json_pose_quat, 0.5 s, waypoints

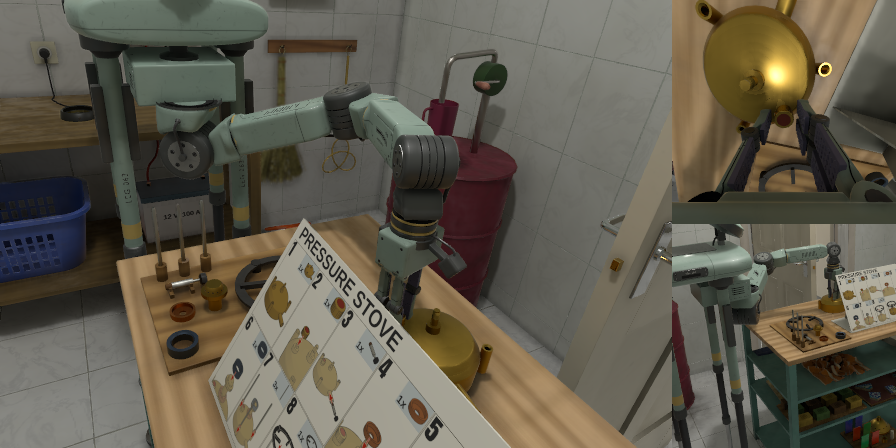R 785 176 102, 0 0 -100, 27 -96 0, 32. Base. Camera 1225 -196 563, -76 43 -49, 46 89 7
{"arm": {"position": [0.785, 0.176, 0.102], "rotation": [0.000, 0.991, 0.136, 0.001], "gripper": 0.032}, "base": [0.000, 0.000, 0.000]}

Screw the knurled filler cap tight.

{"arm": {"position": [0.786, 0.176, 0.102], "rotation": [0.001, 0.785, 0.619, 0.000]}}
